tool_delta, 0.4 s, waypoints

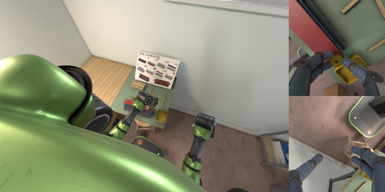R 377 715 150, 0 100 0, -96 0 -26, 58, tips 0 -38 145, 12 37 147, -12 37 146. L 60 764 326, 0 100 0, 90 0 43, 17, tips 0 19 145, 12 -16 146, -12 -16 146. Base. Head 30 60. Camera 872, 0 87 50, 100 0 0

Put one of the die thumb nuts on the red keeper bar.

R500500500500500499499t500500500i500500500m500500500 L498498500500500596486t500484494i500509496m500509497 B500500500
